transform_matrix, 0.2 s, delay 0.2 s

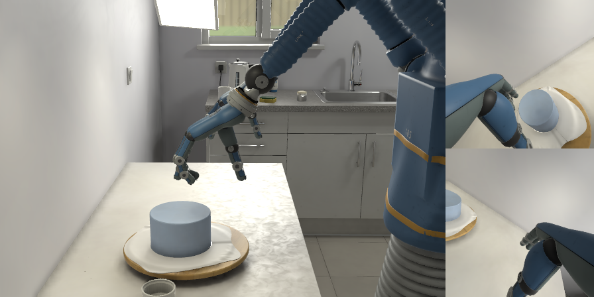R 702 -347 274, 0 0 -100, 100 0 0, 154, tips 26 -17 196, 37 167 199, 7 168 200, -22 168 194. L 775 202 289, 0 0 -100, -100 0 0, 132, tips 26 17 196, 32 -166 198, 8 -115 188, -22 -124 192. Camera 703 1648 765, 2 -96 -27, -100 -2 0
right matrix: 0.000 1.000 -0.002 0.702 1.000 0.000 0.002 -0.347 0.002 -0.002 -1.000 0.274; gripper: 0.154; thumb: 0.026 -0.017 0.196; index: 0.037 0.167 0.199; middle: 0.007 0.168 0.200; ring: -0.022 0.168 0.194
left matrix: 0.000 -1.000 -0.004 0.775 -1.000 0.000 0.003 0.202 -0.003 0.004 -1.000 0.289; gripper: 0.132; thumb: 0.026 0.017 0.196; index: 0.032 -0.166 0.198; middle: 0.008 -0.115 0.188; ring: -0.022 -0.124 0.192

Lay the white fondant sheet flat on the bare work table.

right matrix: 0.000 1.000 0.000 0.701 1.000 0.000 0.001 -0.347 0.001 0.000 -1.000 0.274
left matrix: 0.000 -1.000 -0.001 0.775 -1.000 0.000 0.001 0.202 -0.001 0.001 -1.000 0.289; gripper: 0.110; index: 0.027 -0.167 0.197; middle: 0.011 -0.069 0.123; ring: -0.018 -0.065 0.107
